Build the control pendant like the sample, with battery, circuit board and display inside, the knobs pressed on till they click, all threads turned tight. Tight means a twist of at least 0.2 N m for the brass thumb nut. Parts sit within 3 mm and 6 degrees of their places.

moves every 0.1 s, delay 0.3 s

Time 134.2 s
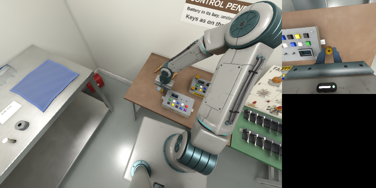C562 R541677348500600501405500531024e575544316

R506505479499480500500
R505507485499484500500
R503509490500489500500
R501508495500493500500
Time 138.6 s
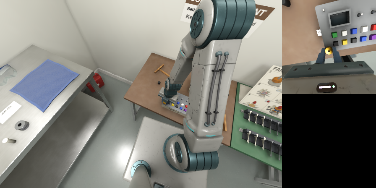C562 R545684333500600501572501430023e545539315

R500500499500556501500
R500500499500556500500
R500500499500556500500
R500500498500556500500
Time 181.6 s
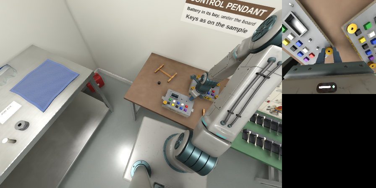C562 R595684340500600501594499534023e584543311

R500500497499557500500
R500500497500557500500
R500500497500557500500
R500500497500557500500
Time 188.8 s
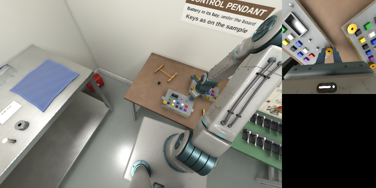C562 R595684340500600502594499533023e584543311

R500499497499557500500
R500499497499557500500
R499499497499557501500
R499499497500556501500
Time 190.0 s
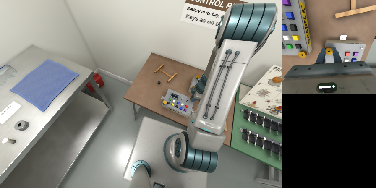C562 R595684340500600501447501415023e562545321

R500499500500556500500
R500499500500556500500
R500499500500557500500
R500499500500553500500
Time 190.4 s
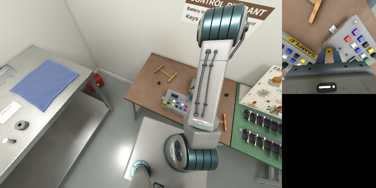C562 R595684340500600501402500481023e553549326

R501499500500534499500
R501499500500513499500
hold
hold
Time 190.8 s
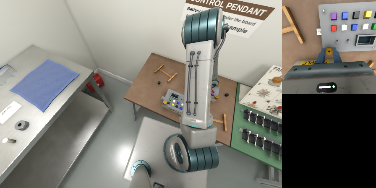C562 R594684340500600501416499554023e546553329

R501499500500477500510
R501499500500454500500
R501499499500443500500
R500500499500443500500
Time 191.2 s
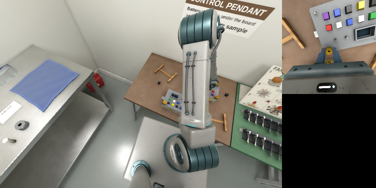C562 R595684340500600501417500556024e547553329

R499500499500443500500
R500500500500443500500
R500500500500444500500
R500500500499444500500
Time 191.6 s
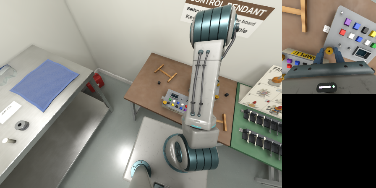C562 R595684340500600501402500479033e556548325

R500500500499444500500
R500500500500443500500
R500500500500443500500
R500499500500444500500
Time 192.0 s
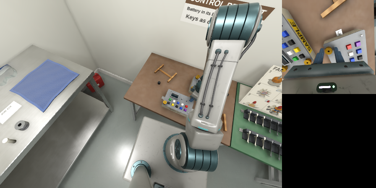C562 R595684340501600501449501414033e564545321

R500500500500444500500
R500500499499444501500
R500500500499444500500
R500500500500444500500
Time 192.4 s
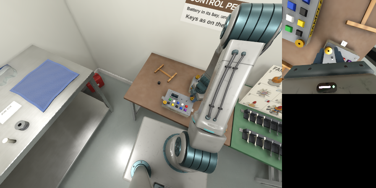C562 R595684340501600501528501404033e572543317

R500500500500444500500
R501499500500444500500
R500499500500444500500
R500500500500444500500
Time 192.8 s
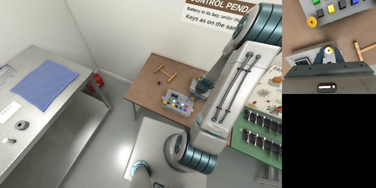C562 R595684340501600501589500455033e579543314

R500500500499444500500
R500500500499444500500
R500500500500444500500
R500500499500444500500e513501493
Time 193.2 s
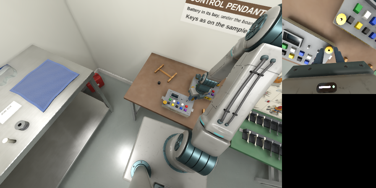C562 R595684340500600501594499535033e585543311

R500500499500444500500
R499500500500444500500
R500500500500444500500
R501500500500444500500
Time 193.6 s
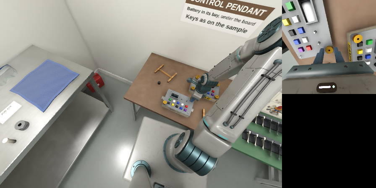C562 R595684340501600501539499592033e590543307

R500500500500444500500
R500500500500444500500
R500500500500444500500
R500500501500447500500
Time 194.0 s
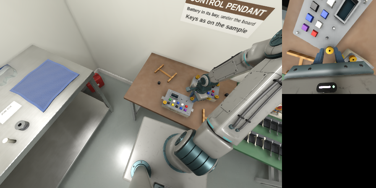C562 R595684340501600501459500591033e598545303

R500500500500466500500
R500500500
hold
hold
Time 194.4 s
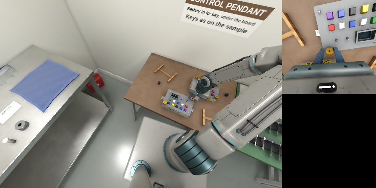C562 R595684340501600501407500537033e605548299

R500500499500522500482
R500500499500544500500
R501500500500554500500e479492512
R501500500500555500500
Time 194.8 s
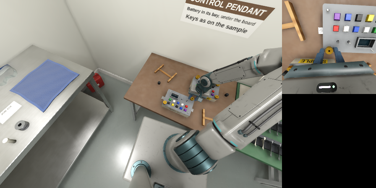C562 R595684340501600501407500535031e605548299

R502500500500556500500
R502500499500556500490
R502500499500555500500
R502500499499555500500
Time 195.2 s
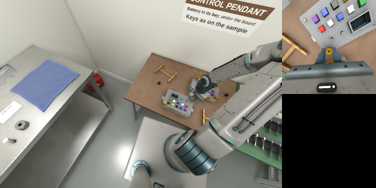C562 R595684340500600501457499590023e597545304

R502500498499555500500
R502500498499555499500
R502500498499556499500
R502500497499556500500
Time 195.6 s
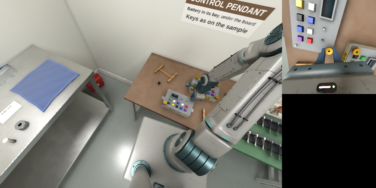C562 R595684340500600501534499594023e590543308

R501500497499555500500
R501500497499555500500
R501500497499555500500
R501500496499555500500
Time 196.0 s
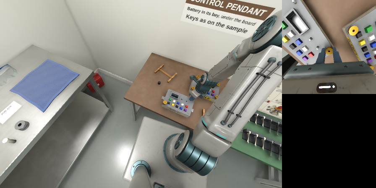C562 R595684340500600502591499541023e584543311

R500500496499555500500
R500500496499556500500
R500500496499556500500
R500500497500555500500
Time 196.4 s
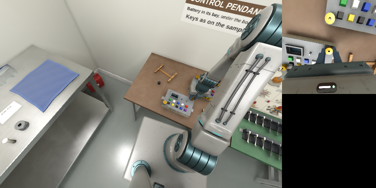C562 R595684340501600502593500464023e578543314

R499500497500555501500
R499500497500555501500e481504510
R499501497500555500500
R499501498500555500500
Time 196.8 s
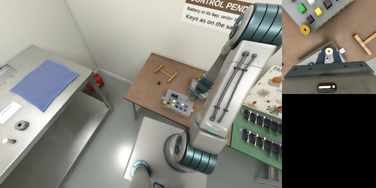C562 R595684340501600501540501408023e572544317

R499501498500555500500
R499501498500554500500
R499501499500545500500
R499500499500536500500
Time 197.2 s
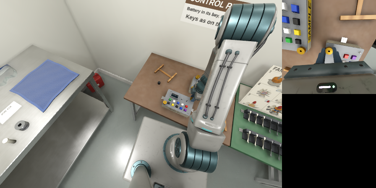C562 R595684340501600501462501407023e563545321

R499500499500532500500
R499500499500531500500
R500500500500530500500
R500500500500530500500
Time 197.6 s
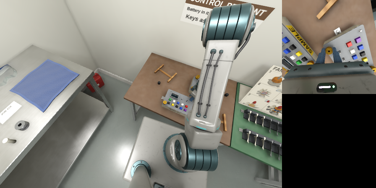C562 R595684340501600501416501446023e557548324

R500500500500530500500
R500500500500530500500
R500500500500530500500
R500500500500530500500
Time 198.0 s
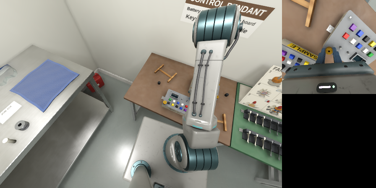C562 R595684340500600501401501488023e552550327

R500500500501531500500
R501500500501530500500
R500500500500496500500
hold
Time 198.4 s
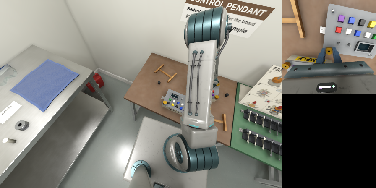C562 R595684340500600500405500531023e548552328

hold
hold
hold
R500500500500510500500
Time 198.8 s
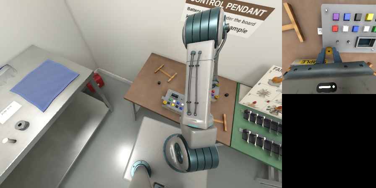C562 R594684340500600501406500534023e548552328

R500500500500521500500
R500500500500523500500
R500500500500519500500
R500500500500511500500
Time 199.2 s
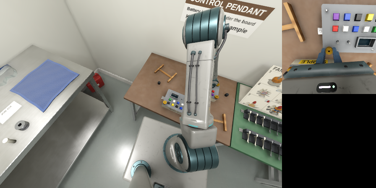C562 R594684340500600501409500542023e547552329

hold
hold
R500500499500502500510
hold
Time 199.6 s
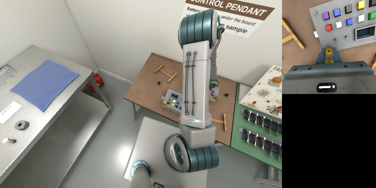C562 R594684340500600501419500559023e546553329

hold
hold
hold
hold
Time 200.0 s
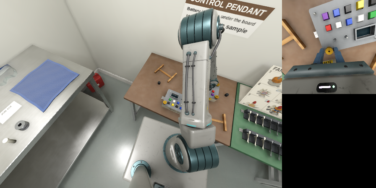C562 R594684340500600501420500560033e546553329

R501488501500498500500
R504477503500492500500
R514473510500476500500
R525478519500460500500
R533488525500452500500
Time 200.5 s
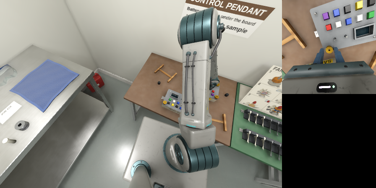C562 R595680340500600501418500557033e544550327

R536498526500450500500
R537503527500450500500
R537503528500450500500e533514508
R536502528500450500500e532515507
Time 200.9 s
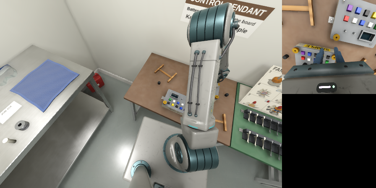C562 R607674350500600501400500496033e554549326

R536503527500450500500
R537503527500450500500
R537503527501450500500
R537503528501450500500
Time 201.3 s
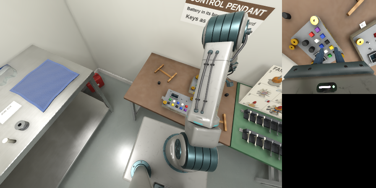C562 R623675361500600500428500431033e568555329

R537502528500450500500
R537503528500450500500
R536504527500451500500
R535507526500451500500
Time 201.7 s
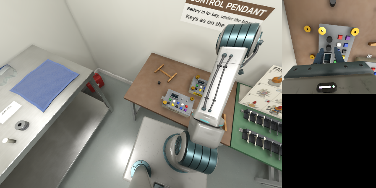C562 R638676373500600501493501400033e583564330

R533511525500452500500
R523519517501464500500
R512524509501479500500
R504523504501491500500
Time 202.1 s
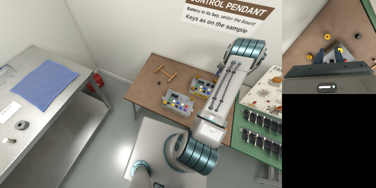C562 R653679384500600500560500420033e598578330

R501519502
R500511500
hold
R500499500
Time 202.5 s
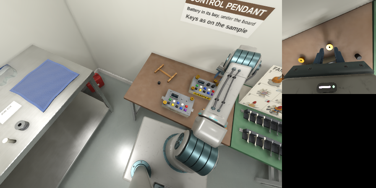C562 R656688386500600501574501433033e603588330

hold
R500500500500500500509
R500506499
R501511499500500499500
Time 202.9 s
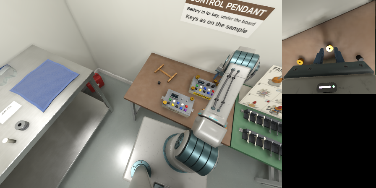C562 R656689386500600501574501433033e603588330

R501512499
R500509499
R500506499
hold
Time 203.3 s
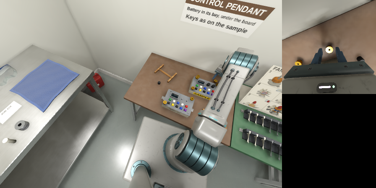C562 R657692386501600501574500433042e603590331

hold
hold
R500499500500501500478
hold
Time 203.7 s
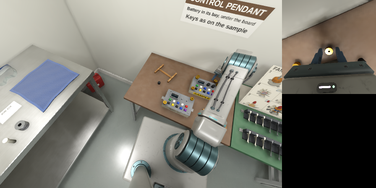C562 R657694386501600501574500433042e603591331

R500500500500500500500
hold
hold
R500500500500500500495
hold
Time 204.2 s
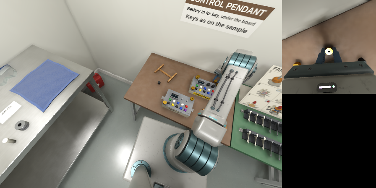C562 R657694386501600501574500432024e603591331

hold
R500488500500498500500
R499474500500493500500
R493462498500477500500e492468494
R484461495500459500500
R470471492500449500500
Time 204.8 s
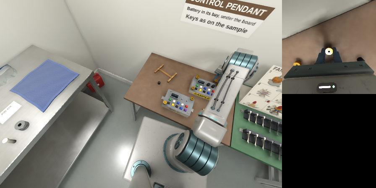C562 R657689386501600501577500436024e603587330

R458484488499448500500
R451494486499448500500
R450498485499447501500
R451500485499447501500
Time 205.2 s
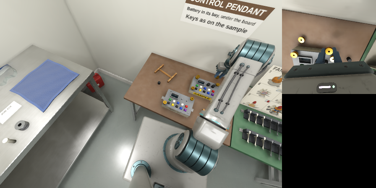C562 R645677382501600501600499496024e598570326

R451500485500447500500
R450500486500447500500
R450500486500448500500
R451500486499448501500
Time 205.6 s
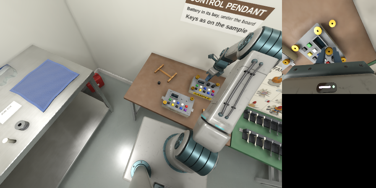C562 R624677376501600501574499567024e594558320

R451500485499448501500
R451500485500447500500
R451499486500447500500
R451499486500448500500
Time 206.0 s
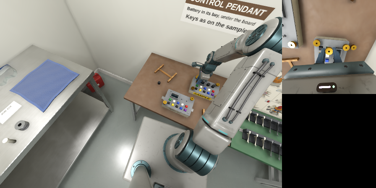C562 R604677370500600501507499600024e591551315

R451500485500448501500e489492498
R451500485499448501500e488493500
R452500486499449500500e489495501
R458501488500456500500
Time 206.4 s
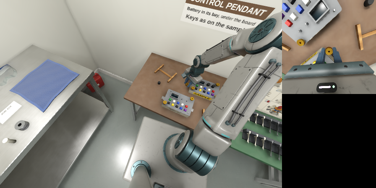C562 R583677364500600501436499577024e587546313

R466502489500464500500
R475504492500472500500
R482506495500478501500
R489508497500485501500
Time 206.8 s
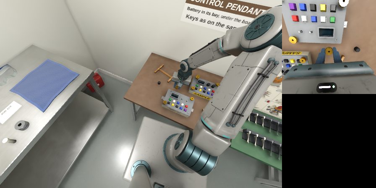C562 R565677359500600501402500522024e582545314

R495509498500490500500
R498506499500495500500
R500502500500498500500
hold
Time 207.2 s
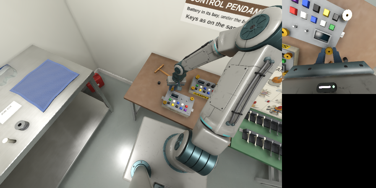C562 R560681357500600501400500497024e581547317

hold
hold
R500501499
R501503499
R501505499
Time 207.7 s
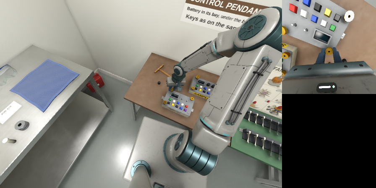C562 R560681357500600501400500495024e582547317

R501505500
R500504500
hold
R500500500500500500500
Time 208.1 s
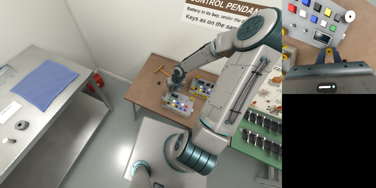C562 R560683357499600501400499495024e582548318

hold
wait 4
R501500500500523499504
R501500500500546499500
R501500500500556500500
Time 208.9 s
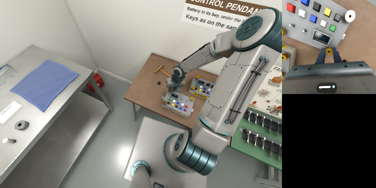C562 R560683357500600501400500495024e581548318

R502500499500557500500
R502501499500557499500
R502501499499557499500
R502501499499557500500
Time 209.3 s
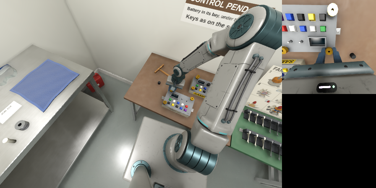C562 R560683357499600501416499554023e574546319

R503501498499557500500
R503501498499557499500
R503501497499557499500
R503501497499557499500e476499503
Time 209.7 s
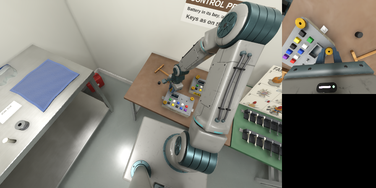C562 R559683357499600501482498598023e566545320

R503501497499558500500
R503501496499558500500
R503501496499557500500
R502501495499557500500
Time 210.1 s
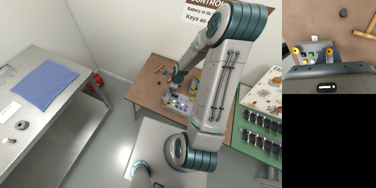C562 R559683357500600502559499580023e558544321

R502501495498557500500
R502501495498557500500
R501501495498557500500
R501501495499557500500
